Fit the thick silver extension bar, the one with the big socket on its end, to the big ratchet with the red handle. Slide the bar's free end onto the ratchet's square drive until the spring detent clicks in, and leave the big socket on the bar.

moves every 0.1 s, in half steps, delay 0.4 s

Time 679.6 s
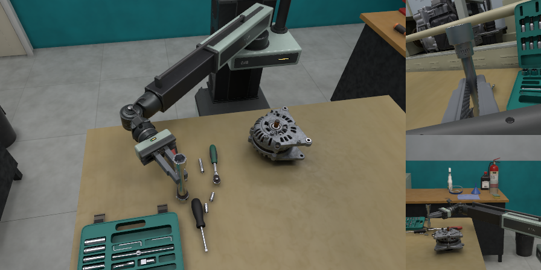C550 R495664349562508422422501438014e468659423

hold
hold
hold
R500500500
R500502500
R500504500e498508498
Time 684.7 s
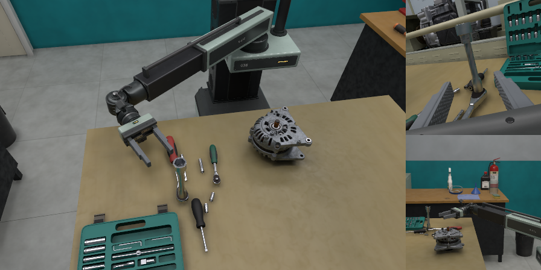C550 R478668370562508422421500438065e454662442

hold
hold
hold
hold
hold
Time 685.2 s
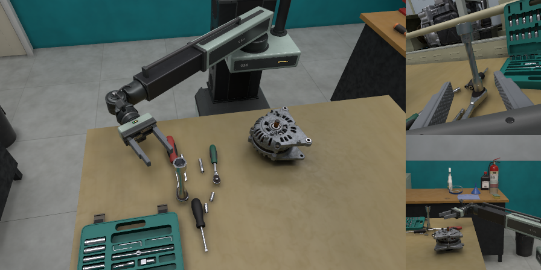C550 R478668370562508422422500438065e454662442

hold
hold
hold
hold
hold
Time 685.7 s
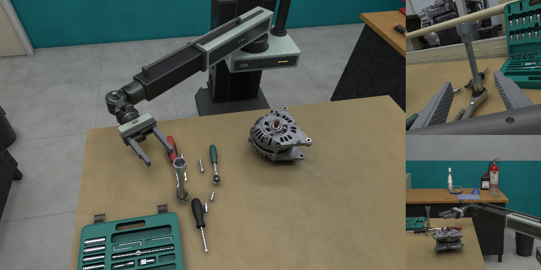C550 R478668370562508422422500438065e454662442

done
